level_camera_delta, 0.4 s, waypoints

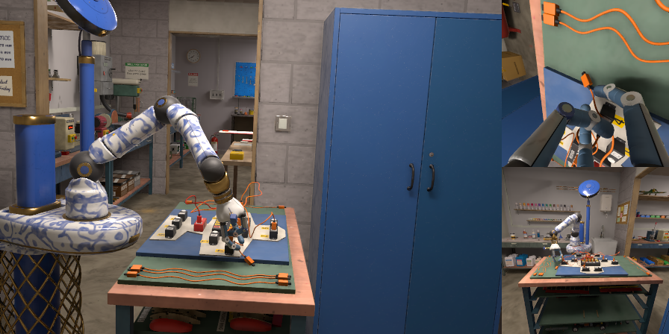R -5 466 1462, 40 91 11, -88 34 34, 34, tips 0 29 102, 20 11 147, -20 11 147. Base. Camera 555, 1 15 99, 100 -4 0

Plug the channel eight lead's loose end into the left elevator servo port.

R515528507505506501501i500500500m500500499 B500500500
